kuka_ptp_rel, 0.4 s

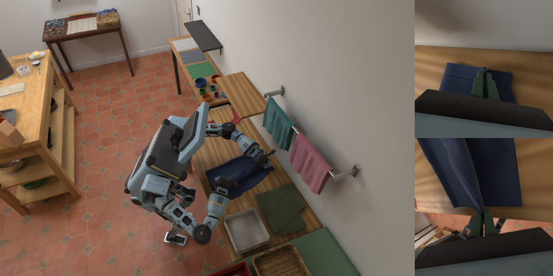R joints 110 36 -74 119 -79 80 -128, 390 -49 864, -22 40 -89, 44 -77 -46, 5. L joints 115 20 -88 65 45 -97 67, 703 256 818, 32 56 -76, 46 -80 -39, 6. Torso joints 312. Base. Camera 546 -976 2349, -15 66 -73, 98 18 -4

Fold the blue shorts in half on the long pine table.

R: PTP_REL {A1 -8.74, A2 5.31, A3 1.65, A4 -3.06, A5 2.72, A6 -5.53, A7 -12.09}
R: GRIP(6.3)
L: PTP_REL {A1 -0.35, A2 -7.22, A3 -2.17, A4 -12.01, A5 -0.04, A6 -1.08, A7 -5.74}
L: GRIP(7.3)
